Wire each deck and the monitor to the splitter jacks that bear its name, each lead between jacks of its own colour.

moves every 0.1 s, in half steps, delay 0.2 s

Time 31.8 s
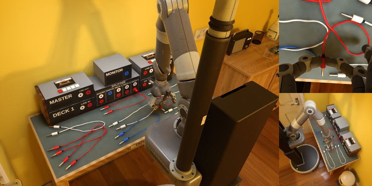C539 R539734514505600505569493572005t500480660i530595676m500508662r470594676e535574470

R497482523500424500500
R495482522500422500500
R495482522498422499500
R497482523498422499500
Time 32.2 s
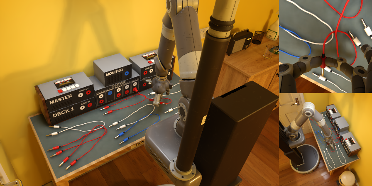C539 R538730519502600507519493598005t500480660i530595676m500508662r470594676e545572471

R495484522499422502500
R495486522499422502500
R498492521500422500500
R495496522500422500500
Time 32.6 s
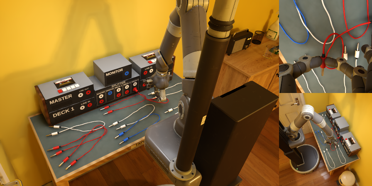C539 R537727523498600506466494594005t500480660i530595676m500508662r470594676e552572472

R495500522499422502500
R495500524500422500500
R493500527500422500500
R487500531500422500500
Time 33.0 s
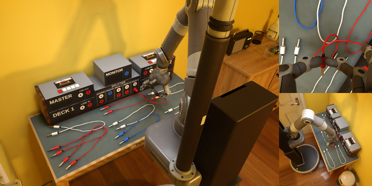C539 R536725528495600503414494551005t500480660i530595676m500508662r470594676e564575476

R486500535500424500500
R484500539500426500500
R483506541500428500500
R481512540500430500500
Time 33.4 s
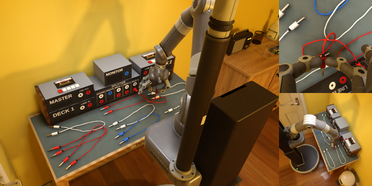C539 R534725535494600500400494493005t500480660i530595676m500508662r470594676e570581482

R484522534502446501500
R485530526502468501500
R486530518500484500500
R489524515
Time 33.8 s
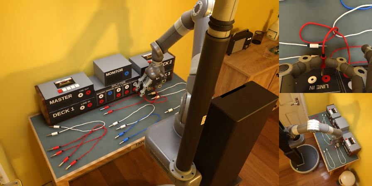C539 R530729544495600497414494450005t500480660i530595676m500508662r470594676e572590490

R494512508
R497504501503500499500
hold
hold
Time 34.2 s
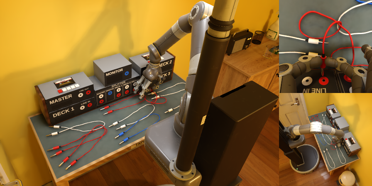C539 R528733546495600497416494446005t500480660i530595676m500508662r470594676e570593492

hold
hold
R497498503
R493496506
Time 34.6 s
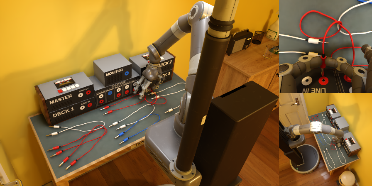C539 R528733546496600498416495446005t500480660i530595676m500508662r470594676e570593492

R493496508498498499500
R493496508
R493498508
R493500508
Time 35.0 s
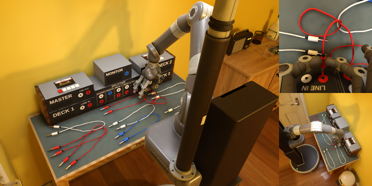C539 R526733548496600497417495445005t500480660i530595676m500508662r470594676e569593493

R494500508503502503500
R496500509508502506500
R497500507514500508500
R494498508515500511500
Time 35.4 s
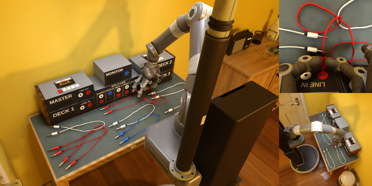C539 R525733549494600499416495446005t500481660i530595676m500509663r470594676e569594493

R494498508510500508500
R495498507505496504500
R494498508504492502500
R494496508502490501500
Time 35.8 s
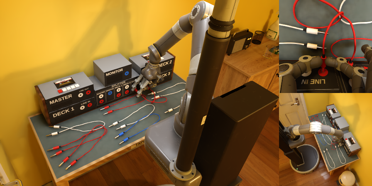C539 R524733551489599506417494444005t500481660i530595676m500509663r470594676e571592492

R494496508502492501500
hold
hold
hold
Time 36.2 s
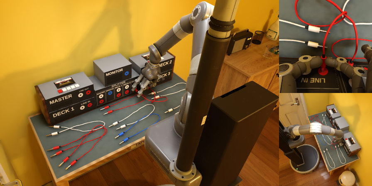C539 R524733552489599506420495441005t500481660i530595676m500509663r470594676e572593492

R495498502502502501500t500524484m500465470
R496498500500506500500m500464469
R497498503500502500500
R496496505502494501500
R495496507502492501500
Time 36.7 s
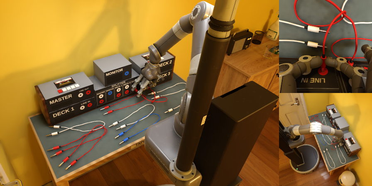C539 R524733552489599506418494443005t500481660i530595676m500509663r470594676e572593492

R493498508502494501500
hold
hold
hold
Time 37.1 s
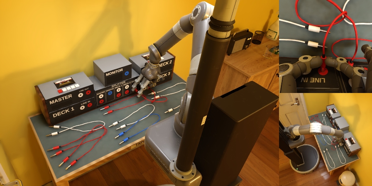C539 R524733552488599507420495440005t500481660i530595676m500509663r470594676e572593492

hold
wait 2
R497498501t500522485m500467472
R497496501502498501500t500511494m500483489
R497498501503496503500t500499500m500500501
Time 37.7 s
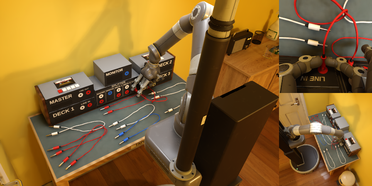C539 R523733553488599507420495440005t500481660i530595676m500509663r470594676e572593492

R499498502505496504500t500498500m500502500
R499498502505498504500t500497500m500503500
R500500500505498504500t500495500m500505499
R504502491t500492499i500511494m500512498r500511495
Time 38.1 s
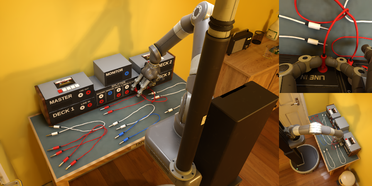C539 R523732553486599509421494439007t500479660i530595676m500510663r470594676e573593492

R511500483t500496498i500517491m500510498r500520489
R513500479t500501498i500517491m500507498r500518490
R512500481t500504499i500516490m500502499r500516490
R507500488i500514489r500511492
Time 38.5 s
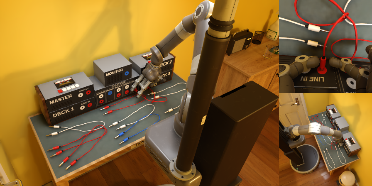C539 R525733550485598511422494438022t500474659i530609669m500520661r470610668e575591490

Ri500511491r500510492
R500500500t500501500i500507494m500499500
Ri500504497r500504496
Rt500504500m500495500r500502498
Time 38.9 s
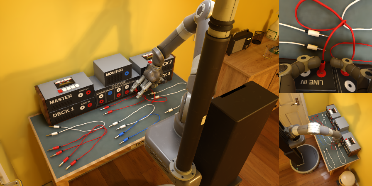C539 R526733549484598511422494438019t500478658i530623658m500520661r470622659e576590489

R499500502t500505500m500495500
Rm500494500
R497500501t500504500m500494500r500501500
R497500501t500504500m500494500
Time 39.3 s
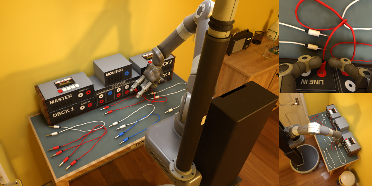C539 R526733549485598511422494438011t500482658i530625657m500515661r470624657e576590489

R499500502m500494500
R499500502t500504499m500495499
R499500502t500505499
R497500503
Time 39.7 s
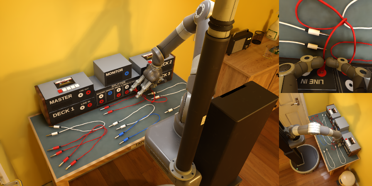C539 R526733549485598511422494438000t500485658i530625657m500509660r470625657e575591490

R494500508t500505500
R490500513t500500499m500498499
R489498517t500501498i500498502m500495497r500498502
R485496522t500503498i500494505m500491496r500494505
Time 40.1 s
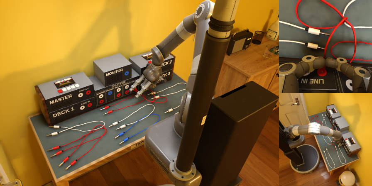C539 R525733550485598510421494438000t500489658i530625657m500508660r470625657e575591490

R481496525t500504498i500491508m500490495r500491507
R478496528i500491507m500492497r500492507
R485498522i500492506m500492496r500492506
Ri500492506r500492506
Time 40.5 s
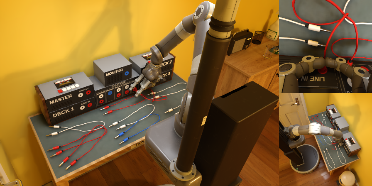C539 R524733552485598510421494439000t500488657i530618663m500506659r470618663e574592491

R490498513i500492505r500492505
R493498508i500492505r500492505
R496498505r500493505
R497498501i500494504r500492504
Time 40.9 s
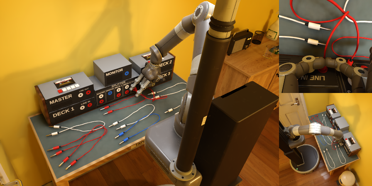C539 R523733553485598510421494439000t500488657i530607670m500506660r470608670e574592491

R497500501i500494503r500495503
R497500501r500500499
Ri500498501r500498501
Ri500497501
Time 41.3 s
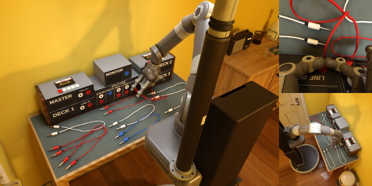C539 R523733552485598511422494438000t500488657i530600674m500506660r470602673e574592491

R499498502r500496502
R500498500t500498499i500504498m500500498r500504497
R501500498t500487502i500517490m500515500r500515491
R503500497t500479502m500524500r500522485
R503498497t500480502i500516489m500523501r500521485
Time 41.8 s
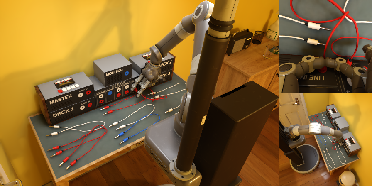C539 R523732552484598511422494438000t500487657i530600674m500507659r470601674e574592491

R504488495i500513490
R505478489t500493501i500511491e510486487
R496472479500496500500t500498500m500501500e510480480
R484472470500490500500
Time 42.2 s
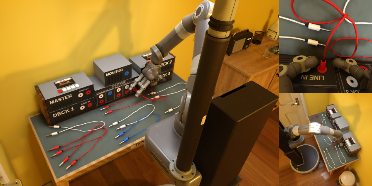C539 R524731551485598511422494438040t500468659i530620661m500530660r470624658e576590489

R463482459500484500500t500501499i500501499
R444494451500478500500
R428502443498474499500
R423506436498472499500
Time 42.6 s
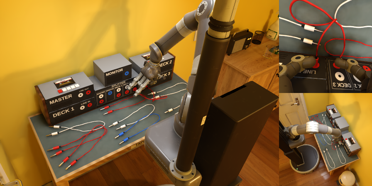C539 R519726544484598510428495431041t500467658i530624658m500531660r470625657e574586486

R421508435497472501500
R419508434497470501500
R419508434499470502500
R421508435500470500500
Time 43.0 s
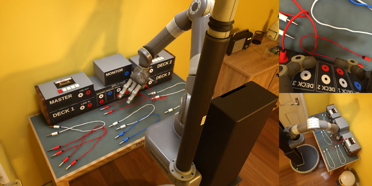C539 R504727531482598505442494419041t500467658i530623658m500531660r470625657e567585486

R421508435500470500500
R422508438497472501500
R427508446497474501500
R434506460499478502500
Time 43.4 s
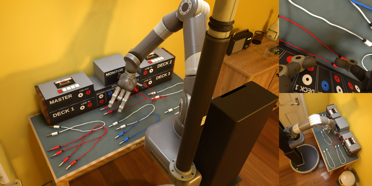C539 R483729515482598500465494407041t500467658i530623658m500531660r470625657e554587488

R447504476500484500500
R461502489500490500500
R479500498499494502500
hold
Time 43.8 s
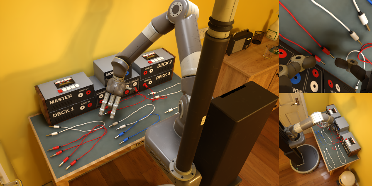C539 R470730507482598497480493402041t500467658i530623658m500531660r470625657e546590490

hold
hold
R499516497500502500500
R499532497
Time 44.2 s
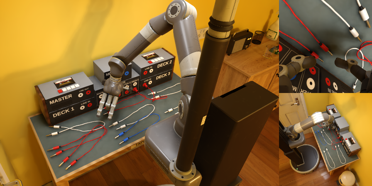C539 R468730507481598496481493402041t500467658i530623658m500531660r470625657e546591490

R498544499500502500500
R497548501
R500544500
R500534500
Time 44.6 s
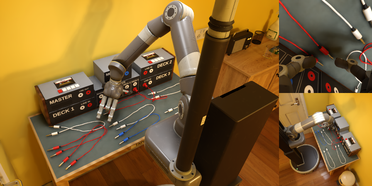C539 R468738507481598496480493402041t500467658i530623658m500531660r470625657e542596493

R500524500
R501514498
R501508498
R500502500
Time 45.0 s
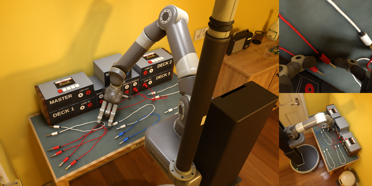C539 R468745507481598496480493402041t500467658i530623658m500531660r470625657e539599495

hold
hold
hold
hold
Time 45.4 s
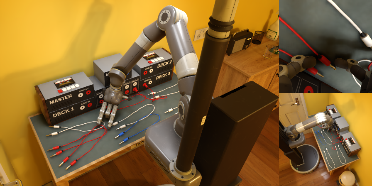C539 R468746507481598497480493402041t500467658i530623658m500531660r470625657e539599495

Rt500505500m500495500
hold
Rt500505500m500495500
Rt500504500m500495500
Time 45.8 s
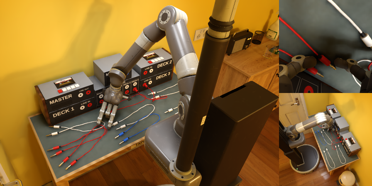C539 R468746507481598497480493402035t500470658i530623658m500528660r470625657e539599494

Rm500495500
Rt500503500m500495500
Rt500503500m500495500
Rt500504500m500495500
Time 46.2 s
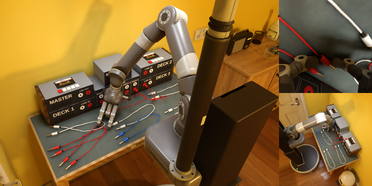C539 R468746507481598497480493402026t500473658i530623658m500522660r470625657e539599494

Rt500504500m500495500
Rt500504500m500501500
Rt500504499m500502500
Rt500504499m500502500
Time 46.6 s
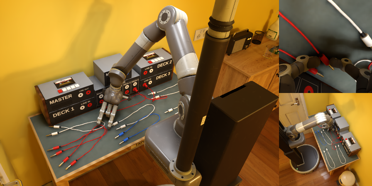C539 R468746507481598497480493402018t500477659i530623658m500518660r470625657e539599494

Rt500504499
Rt500504500
Rt500504500
Rt500504500
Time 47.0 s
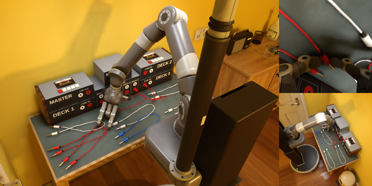C539 R468746507481598497480493402016t500481658i530623658m500520660r470625657e539599494

Rt500500499i500501499m500496498
Rt500503497i500497502m500490495r500496503
Ri500493506r500492507
Rt500503498i500491507m500493497
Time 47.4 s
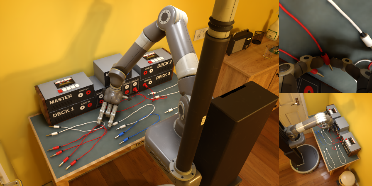C539 R468746507481598497480493402011t500483657i530622660m500517659r470624658e539599494

Rt500504499i500492506m500496499r500492506
Ri500494505r500492506
Ri500493505m500495499r500492506
Rt500505498i500495503m500491497r500492505
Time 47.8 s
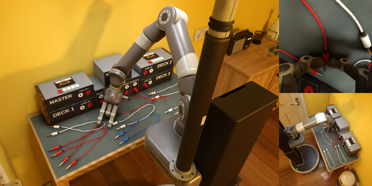C539 R468746507481598497480493402007t500484657i530613667m500515658r470614666e539599495

Rt500507497m500489495r500493504
Rt500508496m500487494r500497502
Rt500510495m500485492r500495503
R501502503503502499500t500511494m500483491r500494503
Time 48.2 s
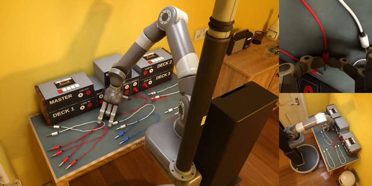C539 R468745506481598496480492402007t500484658i530608670m500514659r470606671e540599495

Rt500512493m500482489r500497502
Rr500498501
Rr500497501
Rr500499500
